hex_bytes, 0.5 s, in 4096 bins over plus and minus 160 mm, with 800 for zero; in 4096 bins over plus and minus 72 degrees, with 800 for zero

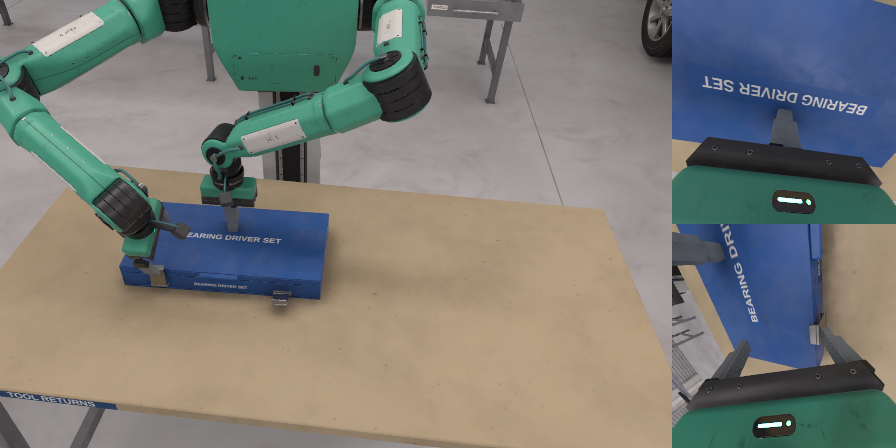R -341 783 841, 4 88 47, -6 47 -88, 104. L -203 805 937, 0 100 0, -100 0 6, 0. Base. Camera 876, 2 65 76, 100 -3 0

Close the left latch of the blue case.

A0CA2C75C8008008001648047FD801800800800FFF7FB7FF7FF
